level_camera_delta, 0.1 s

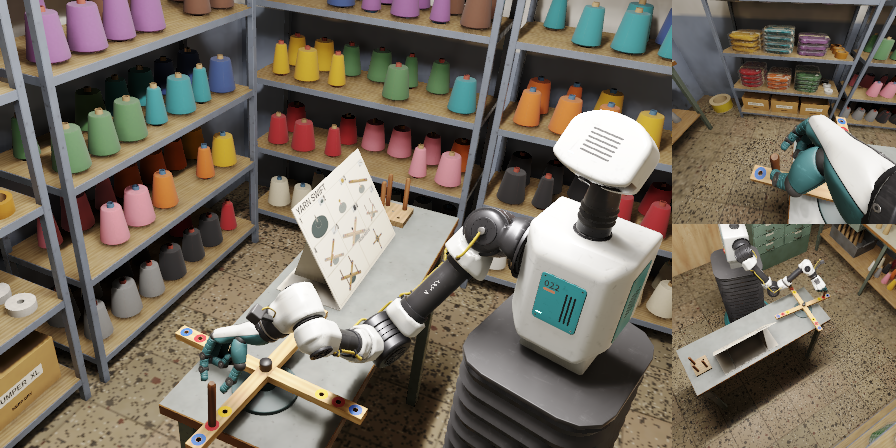R -179 869 834, -31 83 -46, -82 1 57, 20, tips 15 23 124, 16 71 125, 6 44 72, -10 41 64, -22 40 57. Base. Camera 1044, 3 52 85, 100 -6 0

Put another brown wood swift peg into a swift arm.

R499463514500504500501t500500500m500500502r500500502l500500500 B500500500
